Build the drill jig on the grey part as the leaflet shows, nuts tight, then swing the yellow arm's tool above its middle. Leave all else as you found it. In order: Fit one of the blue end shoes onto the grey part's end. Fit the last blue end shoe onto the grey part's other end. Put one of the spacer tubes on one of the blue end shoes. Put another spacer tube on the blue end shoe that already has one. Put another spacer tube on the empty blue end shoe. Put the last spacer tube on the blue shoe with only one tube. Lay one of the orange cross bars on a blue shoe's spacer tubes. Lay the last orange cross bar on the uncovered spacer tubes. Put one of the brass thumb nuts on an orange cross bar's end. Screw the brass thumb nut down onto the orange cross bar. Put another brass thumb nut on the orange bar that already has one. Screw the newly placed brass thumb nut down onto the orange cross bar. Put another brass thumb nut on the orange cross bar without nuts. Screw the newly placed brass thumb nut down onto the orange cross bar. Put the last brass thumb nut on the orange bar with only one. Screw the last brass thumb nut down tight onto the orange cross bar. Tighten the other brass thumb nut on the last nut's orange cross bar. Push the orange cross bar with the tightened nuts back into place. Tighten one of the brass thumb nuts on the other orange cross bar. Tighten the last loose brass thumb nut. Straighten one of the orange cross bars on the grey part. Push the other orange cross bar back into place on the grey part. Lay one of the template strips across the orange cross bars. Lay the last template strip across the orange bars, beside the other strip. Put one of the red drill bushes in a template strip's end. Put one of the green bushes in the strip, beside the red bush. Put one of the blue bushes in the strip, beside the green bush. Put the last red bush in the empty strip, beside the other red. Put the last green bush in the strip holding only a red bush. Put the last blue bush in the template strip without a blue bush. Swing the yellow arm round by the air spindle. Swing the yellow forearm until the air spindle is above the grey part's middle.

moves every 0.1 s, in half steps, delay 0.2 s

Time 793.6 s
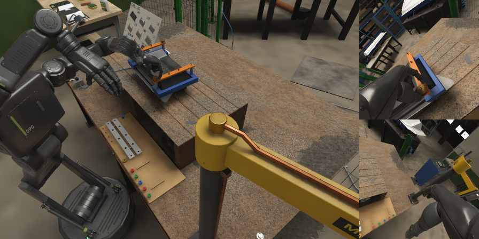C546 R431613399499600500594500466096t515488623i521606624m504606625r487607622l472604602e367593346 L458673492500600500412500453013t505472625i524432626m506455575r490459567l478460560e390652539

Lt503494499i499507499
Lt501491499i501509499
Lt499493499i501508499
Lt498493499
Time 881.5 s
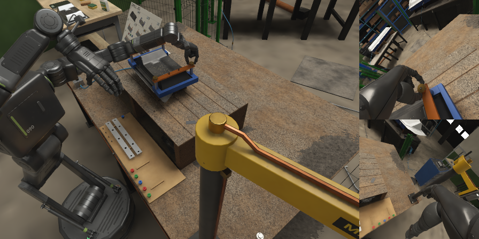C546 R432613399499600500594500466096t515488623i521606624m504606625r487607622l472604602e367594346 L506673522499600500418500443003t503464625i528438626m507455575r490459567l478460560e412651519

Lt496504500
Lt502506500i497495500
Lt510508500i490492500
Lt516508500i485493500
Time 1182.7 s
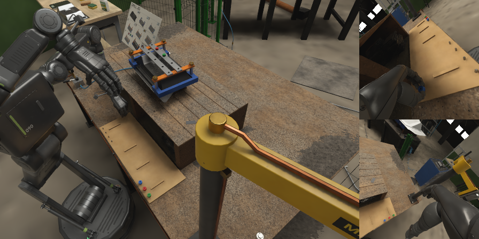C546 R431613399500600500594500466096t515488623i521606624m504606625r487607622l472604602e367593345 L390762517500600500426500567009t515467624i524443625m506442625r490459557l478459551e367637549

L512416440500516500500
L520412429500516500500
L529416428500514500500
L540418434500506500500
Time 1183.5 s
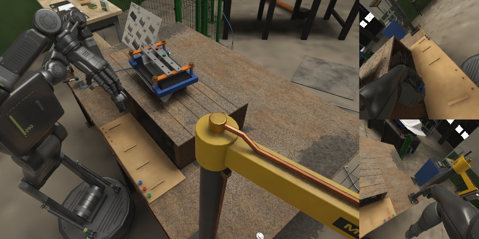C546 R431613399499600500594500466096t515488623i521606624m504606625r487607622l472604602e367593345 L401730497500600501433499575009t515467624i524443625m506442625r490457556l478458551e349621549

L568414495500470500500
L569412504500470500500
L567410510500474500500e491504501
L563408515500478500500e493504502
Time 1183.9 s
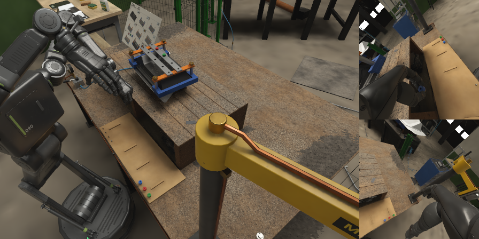C546 R431612399500600500594500466096t515488623i521606624m504606625r487607622l472604602e367593345 L414712495500600500420500560009t515467624i524443625m506442625r490457556l478458551e343622549

L555406518500484500500e497506501
L554404522500488500500
L552402526
L555408529500496500500
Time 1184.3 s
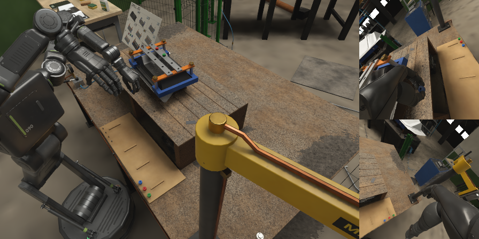C546 R431613399500600500594500466096t515488623i521606624m504606625r487607622l472604602e367593345 L427694499500600500412500548009t515467624i524443625m506442625r490457556l478458551e342623549

L560414533
L570422537
L576432541
L584446544501498498500
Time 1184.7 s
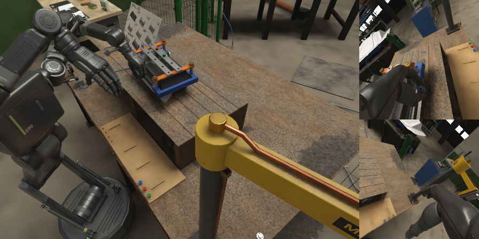C546 R431612399500600500594500466096t515488623i521606624m504606625r487607622l472604602e367593345 L438675505500600500411500546009t515467624i524443625m506442625r490457556l478458551e349627550

L590456544501496498500
L594466546
L596476546502494501500
L600490548503492499500
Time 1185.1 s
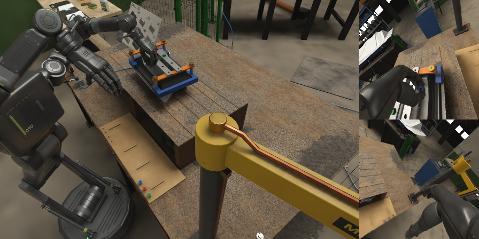C546 R431613399500600500594500466096t515488623i521606624m504606625r487607622l472604602e367593345 L456665515500600499411500545009t515467624i524443625m506442625r490457556l478458551e366636549

L595502544503492499500
L573516534
L548524520503496499500
L520516510
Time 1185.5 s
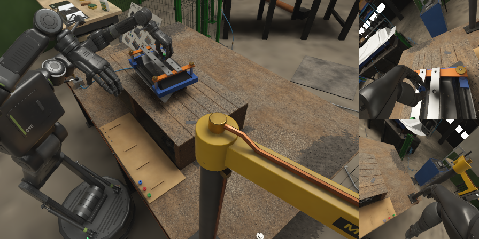C546 R432613399500600500594500466096t515488623i521606624m504606625r487607622l472604602e367593345 L475664524500600499409500541009t515467624i524443625m506442625r490457556l478458551e387650541

L504504501
hold
hold
hold
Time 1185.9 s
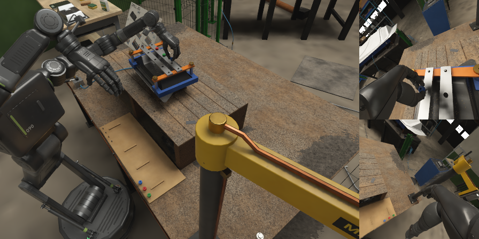C546 R431613399499600500594500466096t515488623i521606624m504606625r487607622l472604602e367593345 L480667526500600500408500540009t515467624i524443625m506442625r490457556l478458551e389651540

hold
hold
L496494499
hold
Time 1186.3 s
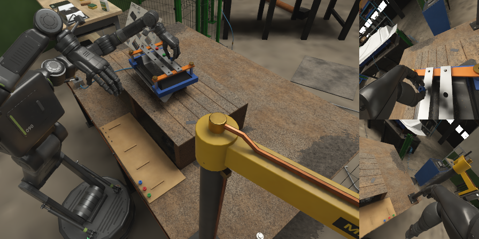C546 R432613399499600500594500466096t515488623i521606624m504606625r487607622l472604602e367593345 L480667526500600500408500540009t515467624i524443625m506442625r490457556l478458551e389651540

hold
Li497509497
hold
hold
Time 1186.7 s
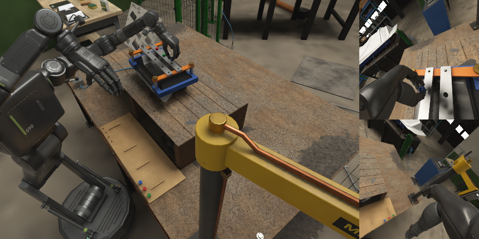C546 R431613399499600500594500466096t515488623i521606624m504606625r487607622l472604602e367593345 L480667526500600500408500540009t515467624i524443625m506442625r490457556l478458551e389651540

L496500499498500499500
L496504499497500497500
L494508498495500496500
L494508498493500495500
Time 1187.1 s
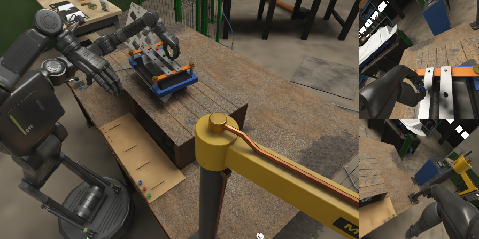C546 R432613399499600500594500466096t515488623i521606624m504606625r487607622l472604602e367593345 L480667526500600500408501540010t515467624i523442626m506442625r490457556l478458551e388651540

L494508498495500496500
L497508497
L497510497
L497510497
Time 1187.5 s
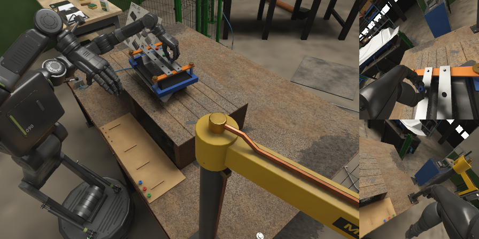C546 R431613399499600500594500466096t515488623i521606624m504606625r487607622l472604602e367593345 L479670526503600496408504540010t515467624i523442626m506442625r490457556l478458551e385650542

L499498497
L499492497
hold
hold
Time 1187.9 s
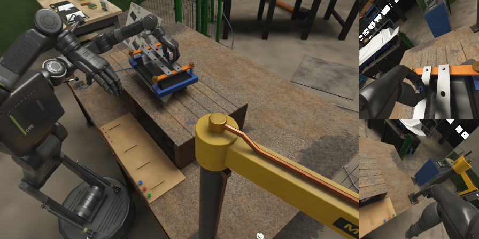C546 R431613399499600500594500466096t515488623i521606624m504606625r487607622l472604602e367593345 L479671526503600496408504540010t515467624i523443626m506442625r490457556l478458551e384650543

hold
hold
hold
hold
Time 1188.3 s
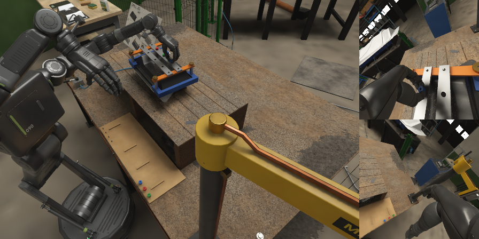C546 R431613399499600500594500466096t515488623i521606624m504606625r487607622l472604602e367593345 L479671526503600496408504540010t515467624i523443626m506442625r490457556l478458551e384650543

L499500497499500497500
hold
L497500497
L494498498
hold
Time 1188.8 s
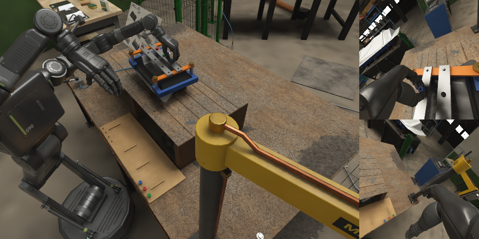C546 R431613399500600500594500466096t515488623i521606624m504606625r487607622l472604602e367593345 L479671526504600496408506540010t515467624i523443626m506442625r490457556l478458551e384650543

hold
L498498499
L499498497
L501498498
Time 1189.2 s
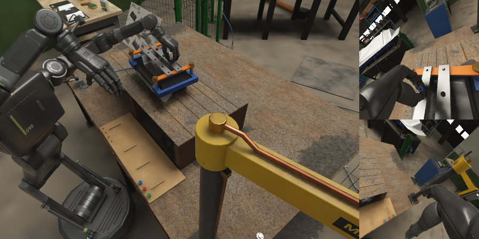C546 R432613399499600500594500466096t515488623i521606624m504606625r487607622l472604602e367593345 L479671526504600496408506540010t515467624i523443626m506442625r490457556l478458551e383649543

L499496497t500486496i499509496
L497496497
L495498496
L495498496
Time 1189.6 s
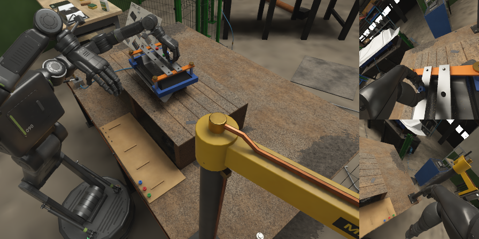C546 R431613399499600500594500466096t515488623i521606624m504606625r487607622l472604602e367593345 L479671526504600496408506540010t515467624i523443625m506442625r490457556l478458551e383650543

hold
L497498497t502485495
L499500497
hold
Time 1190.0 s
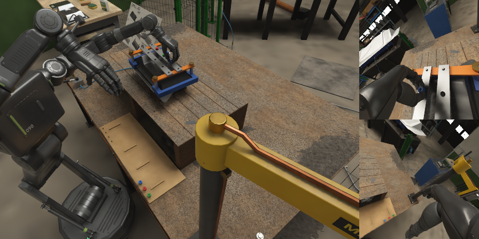C546 R431613399499600500594500466096t515488623i521606624m504606625r487607622l472604602e367593345 L479671526504600496408506540010t514468624i524444625m506442625r490457556l478458551e383649543

L499500497
hold
hold
Lt503485496m500506497
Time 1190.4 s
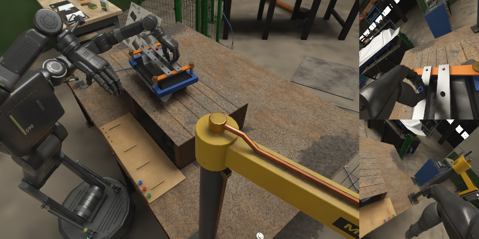C546 R431613399499600500594500466096t515488623i521606624m504606625r487607622l472604602e367593345 L479672526504600496408506540009t514467624i524444625m506442625r490457556l478458551e383649543

Lt501493498i499503499m500503499
Lt499500500i500499500m499500500
Lt500501500m500499500
Lt500501500i500499500m500498500
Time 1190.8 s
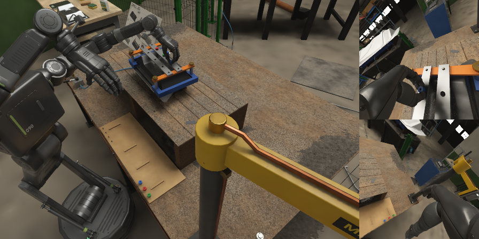C546 R431613399499600500594500466096t515488623i521606624m504606625r487607622l472604602e367593345 L479672526504600496408506540011t514468624i524443625m506442625r490457556l478458551e383649543

Lt500502500i500498500m500498500
Lt500503500i500497500m500497500
Lt501508500i500489500m500490500r500501502l500500502
Lt501506500r500502506l500501503
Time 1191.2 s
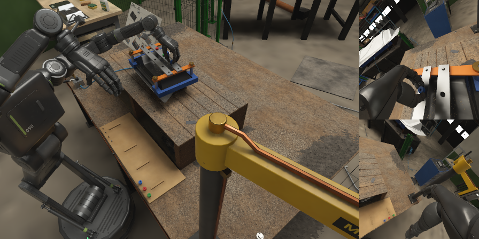C546 R431613399499600500594500466096t515488623i521606624m504606625r487607622l472604602e367593345 L479672526504600496408506540016t514471624i524441625m506439625r490457556l478458551e383649543

Lt501503500r500501504l501503504
Lr500503504l501502505
Lr500502504l500500503
Ll500500503
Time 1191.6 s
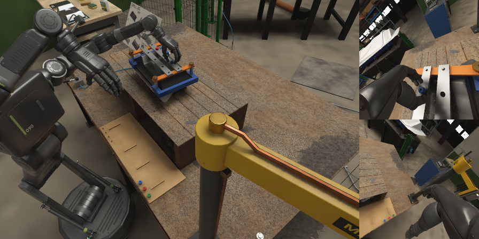C546 R431613399499600500594500466096t515488623i521606624m504606625r487607622l472604602e367593345 L479672526504600496408506540031t515477624i524431625m506430625r490459561l479461556e383649543

Lr500500502
Lr500500502
L496494499l500500501
L496490499r500499501
L496480499
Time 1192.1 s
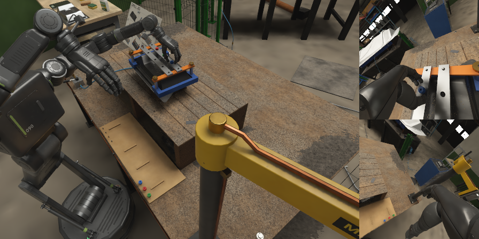C546 R431613399499600500594500466096t515488623i521606624m504606625r487607622l472604602e367593345 L479672526504600496408506540031t515477624i524431625m506430625r490461565l478461559e383649543

L497466497
L497458484l501500500
L496458464
L494470436502498501500
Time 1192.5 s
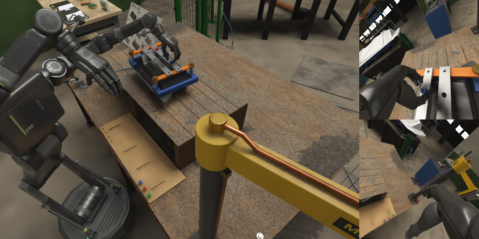C546 R431613399499600500594500466096t515488623i521606624m504606625r487607622l472604602e367593345 L479666525504600495408506539031t515477624i524431625m506430625r490460566l478461559e385650542

L491482409
L487498391502498501500
L487508386500498500500
L486520388500498500500
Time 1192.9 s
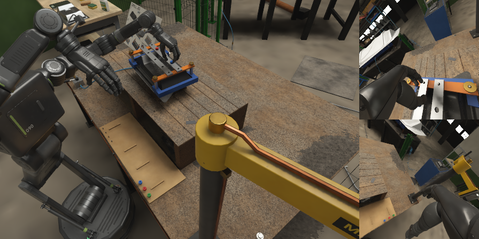C546 R431613399499600500594500466096t515488623i521606624m504606625r487607622l472604602e367593345 L478663509504600497408505538031t515477624i524431625m506430625r490460566l479461559e389652540

L483526391
L480536394499498502500
L478542398
L477552402
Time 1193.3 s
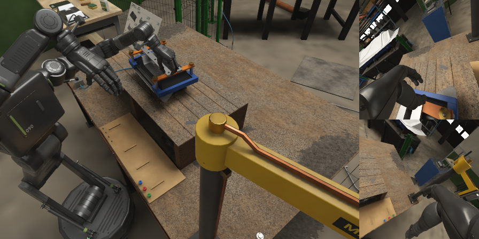C546 R431613399499600500594500466096t515488623i521606624m504606625r487607622l472604602e367593345 L475668487504600497407505537031t515477624i524431625m506430625r490460566l479461559e393656536

L474558409502500501500
L470566414
L468570420502498501500e510528485
L467574424501496503500
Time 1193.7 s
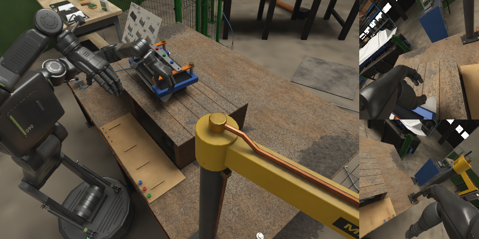C546 R432613399499600500594500466096t515488623i521606624m504606625r487607622l472604602e367593345 L470681468503600498407504537031t515477624i524431625m506430625r490460566l479461559e397662532

L467576424501494503500
L469576422500492500500
L470572420500488500500
L471568419502484501500
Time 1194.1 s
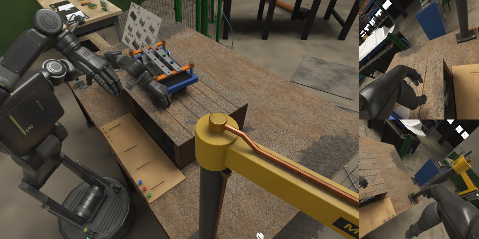C546 R431613399499600500594500466096t515488623i521606624m504606625r487607622l472604602e367593345 L464697453502600499405502533031t515477624i524431625m506430625r490460566l479461559e400670526

L469568416502482501500
L470568414502482501500
L469566416500484500500
L468568415500484500500
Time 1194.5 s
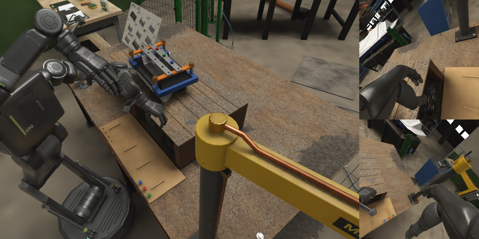C546 R432613399499600500594500466096t515488623i521606624m504606625r487607622l472604602e367593345 L459711436501600500402501521031t515477624i524431625m506430625r490460566l479461559e405682513

L469570416502484501500e510550423
L469568418502486501500e506544421
L469568418500486500500e500544421
L468570420500486500500
